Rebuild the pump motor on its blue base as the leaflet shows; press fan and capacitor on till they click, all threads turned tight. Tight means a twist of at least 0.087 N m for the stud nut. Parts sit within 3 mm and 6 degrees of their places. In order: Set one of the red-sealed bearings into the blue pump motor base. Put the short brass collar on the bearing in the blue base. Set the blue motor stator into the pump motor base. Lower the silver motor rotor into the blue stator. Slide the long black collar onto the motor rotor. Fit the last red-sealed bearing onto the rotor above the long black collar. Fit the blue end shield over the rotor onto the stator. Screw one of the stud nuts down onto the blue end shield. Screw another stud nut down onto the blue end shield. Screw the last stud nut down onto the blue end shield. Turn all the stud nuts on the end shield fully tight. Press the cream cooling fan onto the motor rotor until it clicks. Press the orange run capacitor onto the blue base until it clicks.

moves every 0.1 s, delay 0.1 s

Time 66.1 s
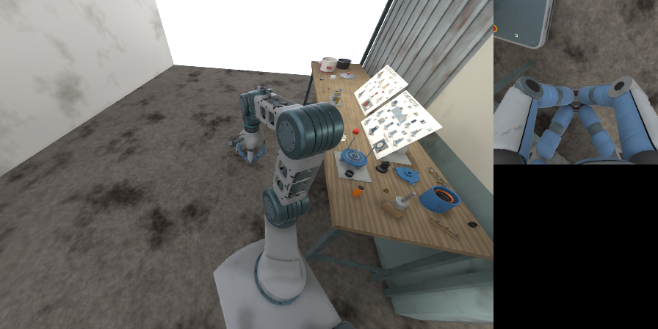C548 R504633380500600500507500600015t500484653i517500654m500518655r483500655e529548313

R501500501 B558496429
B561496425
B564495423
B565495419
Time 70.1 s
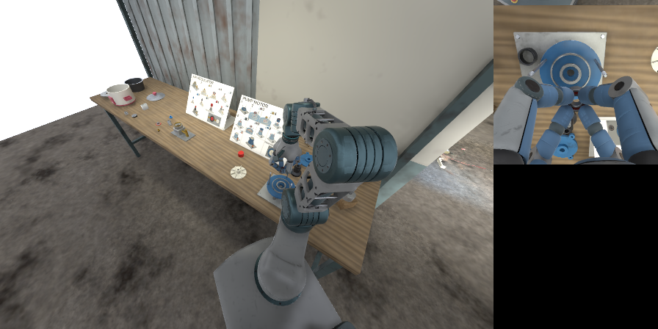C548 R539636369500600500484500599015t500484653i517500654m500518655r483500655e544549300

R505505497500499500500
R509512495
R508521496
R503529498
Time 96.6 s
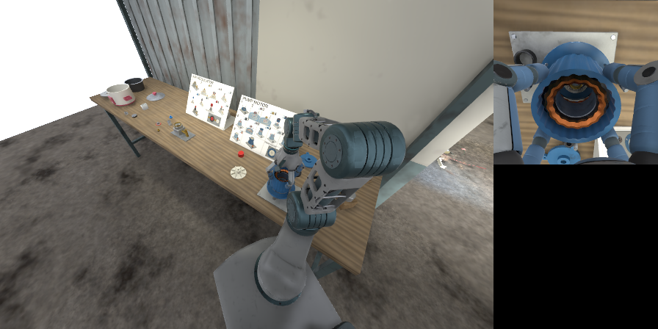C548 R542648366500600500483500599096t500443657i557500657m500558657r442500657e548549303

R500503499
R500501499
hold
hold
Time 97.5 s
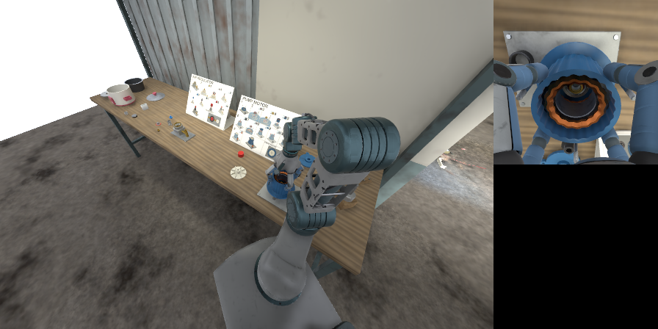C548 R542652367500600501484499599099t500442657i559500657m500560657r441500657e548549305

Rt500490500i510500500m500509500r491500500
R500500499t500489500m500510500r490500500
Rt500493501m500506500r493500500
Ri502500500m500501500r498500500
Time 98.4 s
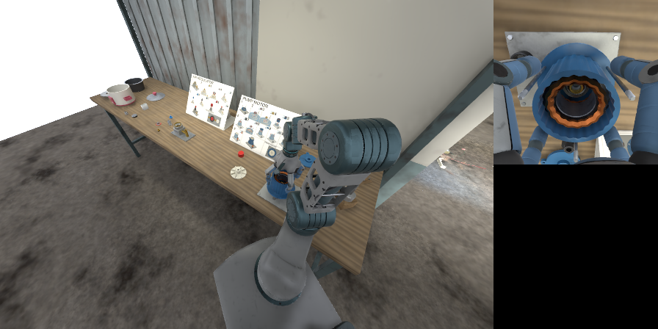C548 R542650367500600501484499599118t500432657i568500657m500569658r431500658e548549304

R500481500
R500477500
R500472500
R500470500e505502489
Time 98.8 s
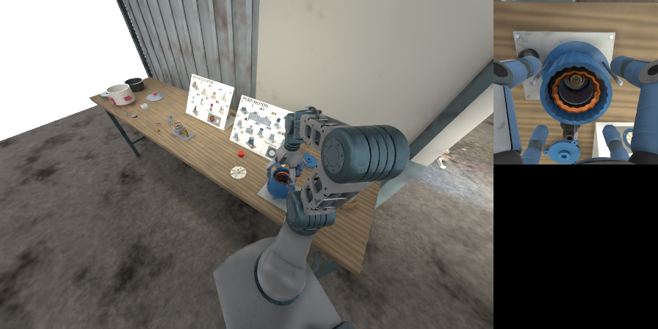C548 R542641367500600501484499599118t500432657i568500657m500569658r431500658e548549300

R500473500
R500481500
hold
hold
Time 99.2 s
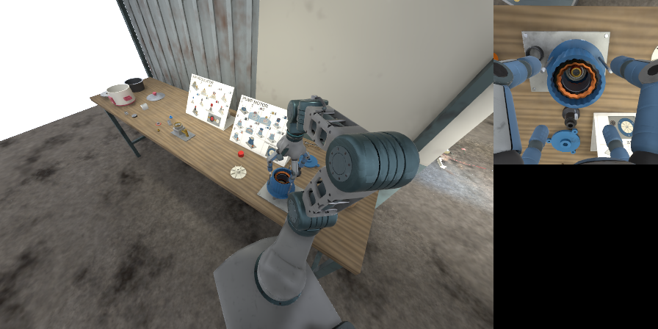C548 R542631367500600501484499599118t500432657i568500657m500569658r431500658e549550296

hold
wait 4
R500500501
hold
hold
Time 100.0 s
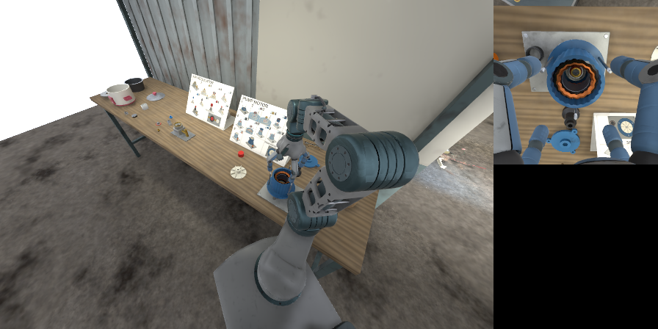C548 R542631367500600501484499599118t500432657i568500657m500569658r431500658e549550297

hold
R516500498t500506500i494500500m500494500r506500500
R534500496t500512500i488500500m500488500r512500500
R550499494t500512500i488500500m500488500r512500500
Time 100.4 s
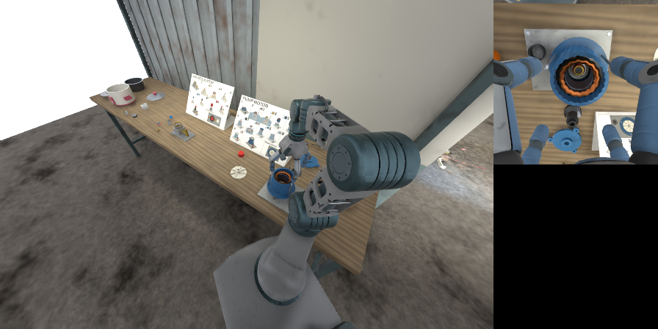C548 R546631366500600501483499599112t500435657i566500657m500566658r434500658e550549296

R557498493t500512500i488500500m500488500r512500500
R560498491t500512500i488500500m500488500r512500500
R562498490t500512500i488500500m500488500r512500500
R562499489t500512500i488500500m500488500r512500500
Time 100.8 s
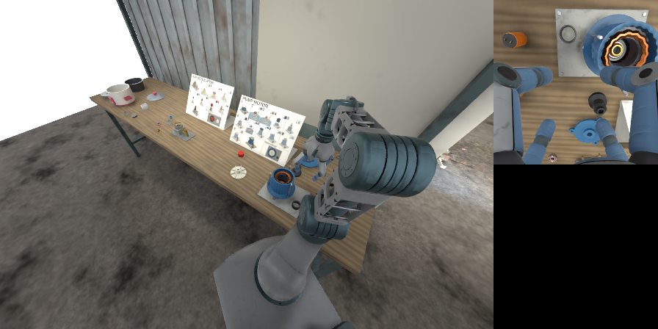C548 R570631363499600501483499599082t500451658i551500657m500551658r448500658e554549295

R561500487t500512500i488500500m500487500r512500500
R560501485t500512500i488500500m500487500r513500500
R560502484t500507500i488500500m500487500r513500500
R559503482t500505500i495500500m500494500r506500500
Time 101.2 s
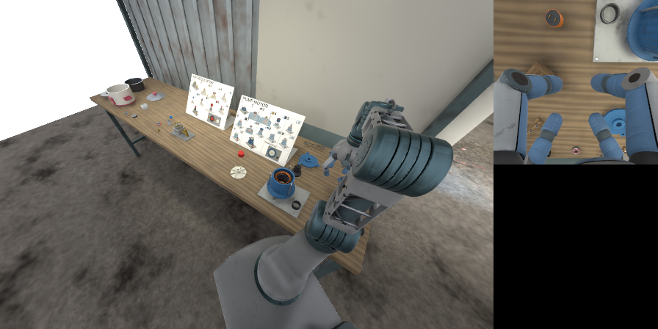C548 R596631358499600501483499599052t500466658i537500658m500537658r463500658e560548296

R556504481499501499500t500504500i495500500m500495500r506500500
R546503483t500505499i494500498m500493498r506500498
R534503487t500513495i480500492m500479492r521500492
R519502493t500501500i499500500m500499500r501500500
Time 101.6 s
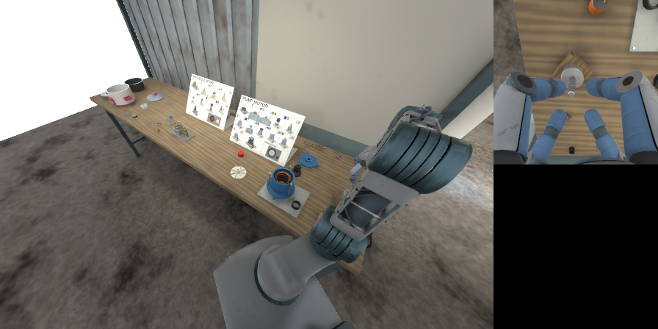C548 R617632351499600500484500599038t500472657i529500657m500528657r471500657e570549299

Rt500497501
hold
Rt500497501i504500502
hold
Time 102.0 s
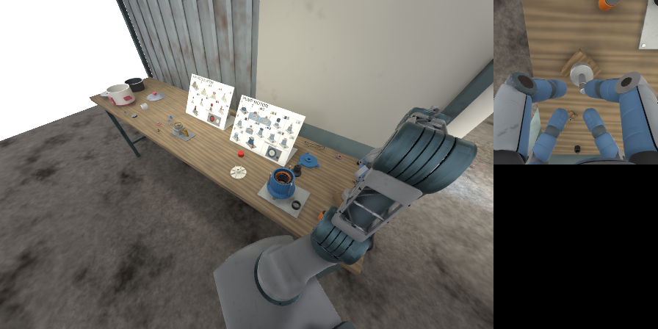C548 R621633349500600500484500599037t500471657i529500657m500528657r472500657e572550299

R498506503
R495517508m500501500
R494523509
R495523506
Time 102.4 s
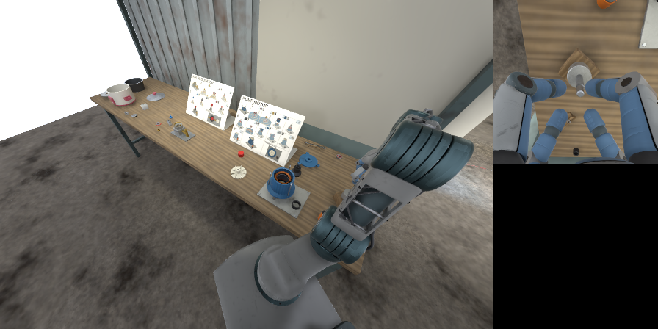C548 R619637351500600500484500599039t500471657i530500658m500529657r471500657e573550301

R498521502
R499520500
R500520500
R500520500e509503503
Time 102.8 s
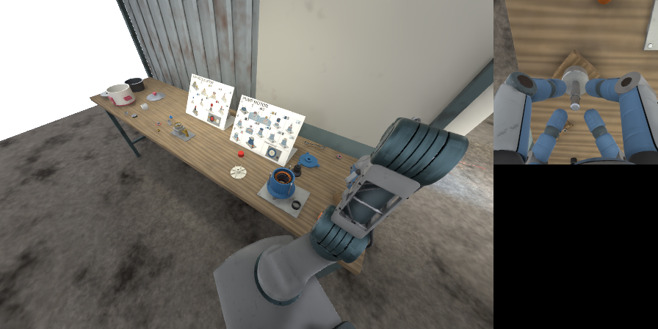C548 R618646352500600499484501599040t500471657i530500658m500529657r471500657e574551304

R500520500
R500518499
R500513500
hold
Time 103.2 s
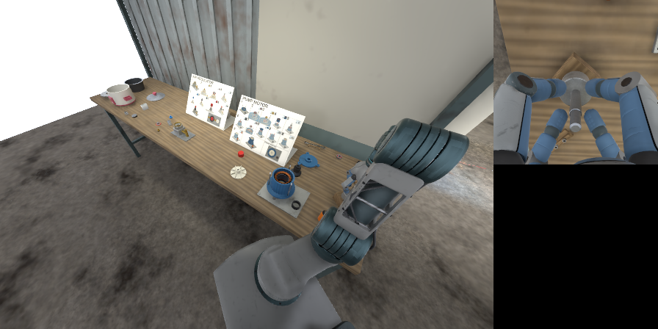C548 R619654352500600500484500599040t500471657i530500658m500529657r471500657e578552306

hold
R499500500
hold
Rt500505500i495500500m500495500r505500500
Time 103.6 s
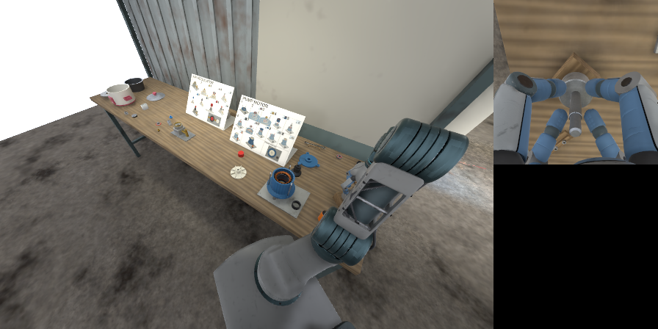C548 R618655352500600500484500599040t500471657i530500658m500529657r471500657e578552306

hold
Rt500505500i495500500m500495500r505500500
Rt500505500i495500500m500495500r505500500
Rt500505500i495500500m500495500r505500500
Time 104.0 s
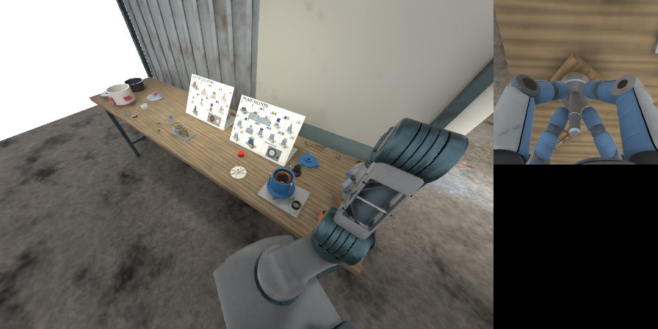C548 R618655352500600500484500599030t500476657i525500658m500525657r476500657e578552306

Rt500505500i495500500m500495500r505500500
Rt500505500i495500500m500495500r505500500
Rt500505500i495500500m500495500r505500500
Rt500505500i495500500m500495500r505500500
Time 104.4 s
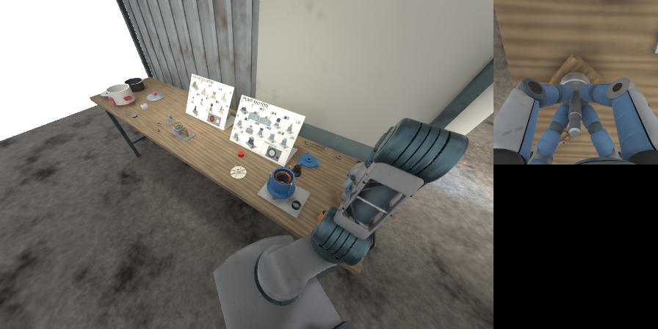C548 R618655352500600500484500599018t500482658i519500658m500519657r482500657e578552306

Rt500505500i494500500m500495500r503500500
R500500500t500505500i494500500m500497500r500500499
Rt500500499i494500500m500500499
Rt500508496i490500494m500488494r513500494
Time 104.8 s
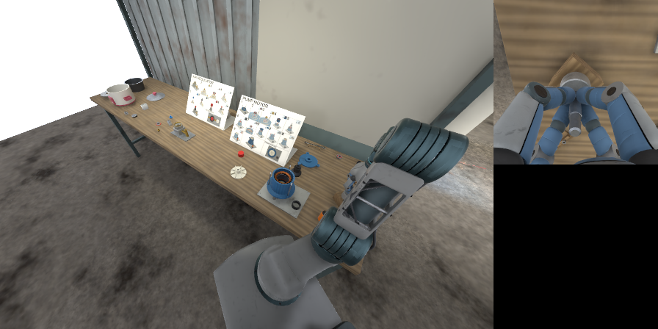C548 R619655352500600500484500599011t500486658i514500659m500516658r482500658e578552306

Rt500522486i470500478m500467478r533500479
Rt500528482i462500469m500460470r540500471
Rt500526482i463500470
Ri464500471
hold
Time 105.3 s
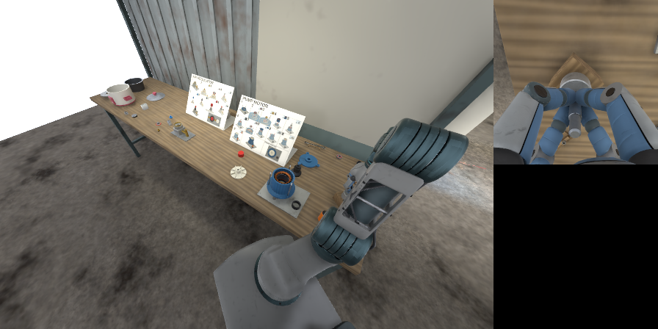C548 R618655352500600500484500599007t500488657i512500657m500514657r485500657e578552306

Rt500526482i463500469m500461469r539500470
Rt500527482m500460468r540500469
Rt500527481i461500467m500459467r541500468
hold
R500493500
R500483500
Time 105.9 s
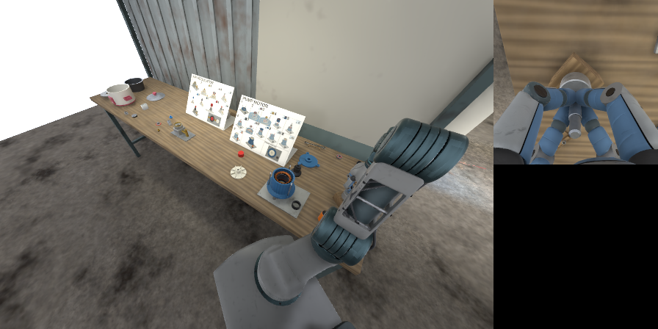C548 R618655352500600500484500599007t500488657i511500657m500514657r485500657e578552306

R500474500t500529480i460500465m499457464r543500465
R500468500t500531476i456500459m499454458r546500459
R500468500t500534473i454500454m499451453r549500454
R500471500
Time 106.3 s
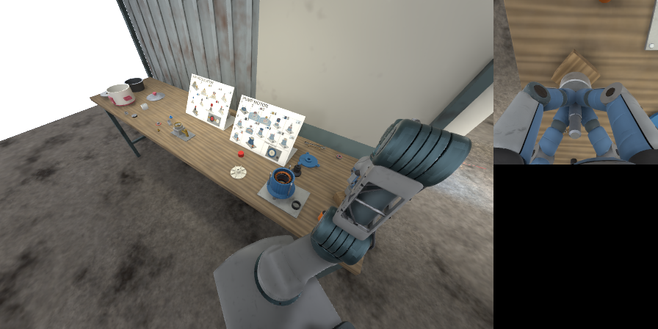C548 R619645352500600500484500599007t500488656i511500657m500514657r485500657e575551303

R500478499t500533474m499451453
Rm499451453
R500496500
hold
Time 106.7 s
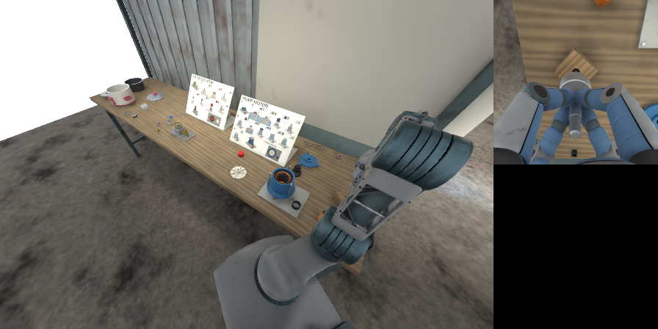C548 R619638352500600500484500599007t500489656i511500657m500514657r485500657e573550301

hold
R485492505
R470485510
R455478515
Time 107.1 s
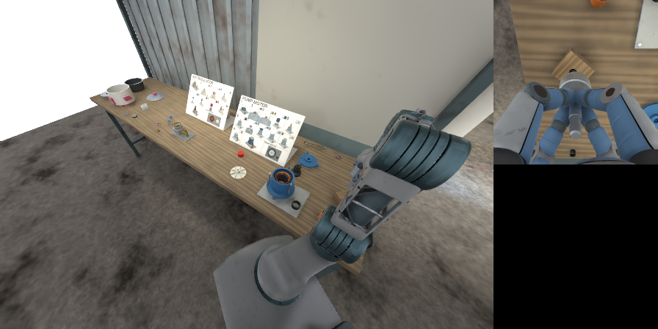C548 R615637354500600500484500599007t500489656i511500657m500514657r485500657e571550301

R448475516501500500500
R444474516
R442475514
R441476513500500500500
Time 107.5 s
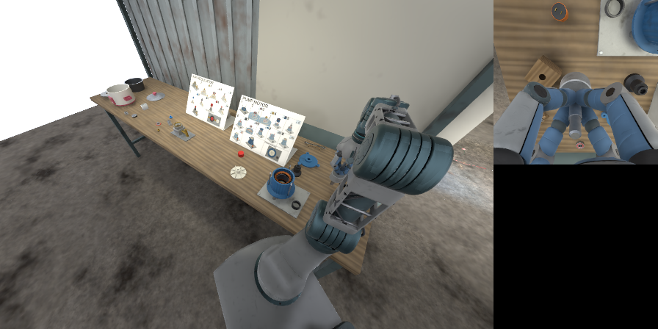C548 R593627360501600501484499599007t500489656i511500657m500514657r485500657e561548297

R440478512e485501491
R439480510m499451452
R439484508501499500500m499451452
R437489507m499451452
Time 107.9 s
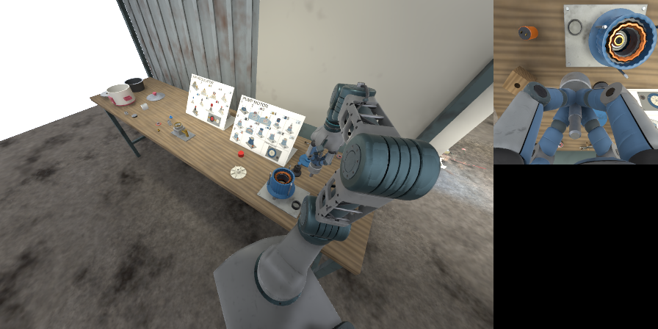C548 R568619364501600501484499599007t500489656i511500657m500514657r485500657e554549293

R438494506i454501454m499451452r549501454
R448498505t499533475i454501454m499451453
R462501503t499533475i454501454m499451453
R480501501t499533475i454501454m498451453
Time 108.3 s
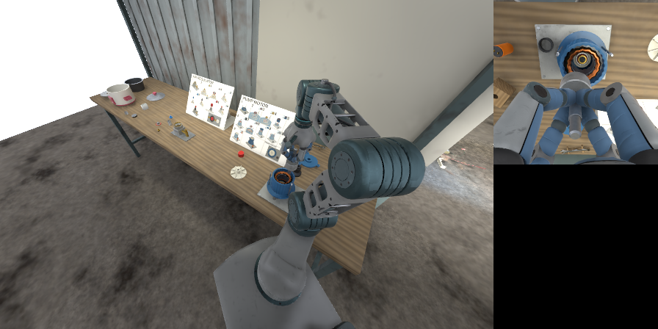C548 R545617367502600502484498599007t500489656i511500657m500514657r485500657e550550293

R493500501t499533475i454501454m498451453
Rt499533475i454501454m498451452r549501454
R501498500t499533475i454501454m498451452r549501454
Rt499533475i454501454m498451452r549501454
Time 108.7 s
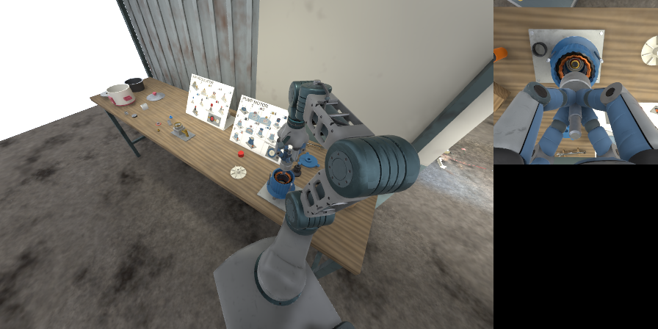C548 R541618367501600502484498599007t500489656i511500657m500514657r485500657e549550294

Rt499533475i454501454m498451452r549501454
R500500500t499533475i454501454m498451452r549501454
R500510499t499533475i454501454m498451452r549501454
R501521499501501500500t499533475i454501454m498451452r549501454
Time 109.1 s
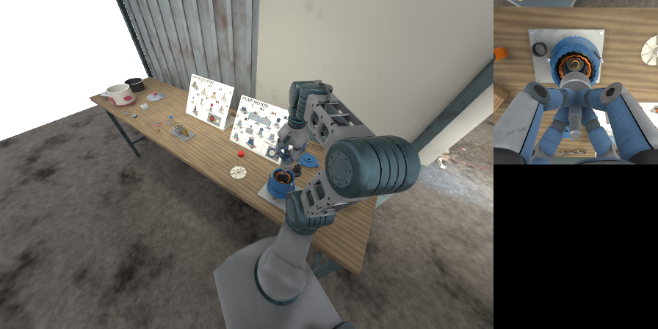C548 R541619367501600502484498599007t500489656i511500657m500514657r485500657e549550294

R501529499t499533475i454501454m498451452r549501454
R500531499t499532475i454501454m498451452r549501454
R500528499t499532475i454501454m498451452r549501454
R500522499t499532475i454501454m498451452r549501454
